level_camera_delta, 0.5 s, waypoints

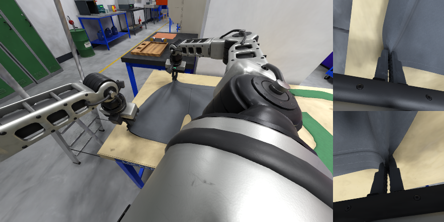R 53 374 666, 1 96 29, -98 -6 21, 7. L -151 361 288, 6 97 25, 98 0 -22, 4. Base. Head -57 46. Camera 423, 0 72 70, 100 0 0

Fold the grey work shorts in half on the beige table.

R512480497513502503501 L515465498516500497497 B500500500
